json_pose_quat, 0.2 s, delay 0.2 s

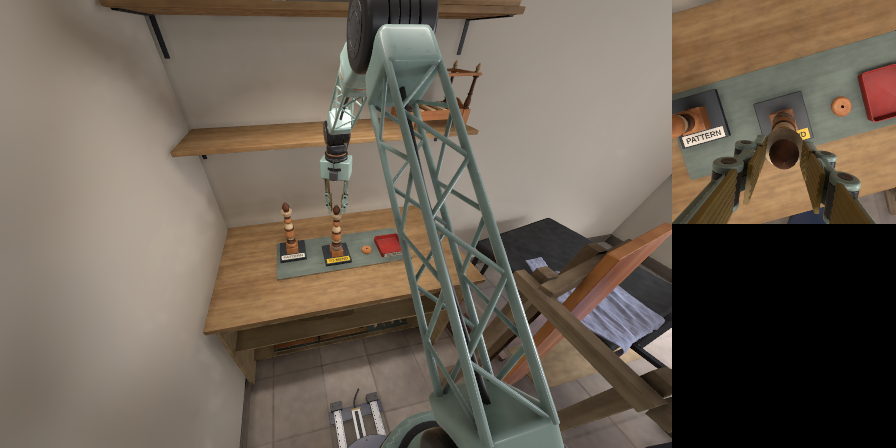R 909 -3 328, 0 0 -100, -42 -91 0, 44. Base. Camera 63 191 934, 76 -17 -63, -22 -98 0
{"arm": {"position": [0.909, -0.003, 0.328], "rotation": [0.002, 0.977, -0.215, 0.002], "gripper": 0.044}, "base": [0.000, 0.000, 0.000]}

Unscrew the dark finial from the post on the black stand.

{"arm": {"position": [0.910, -0.003, 0.327], "rotation": [0.002, 0.851, -0.525, 0.000]}}
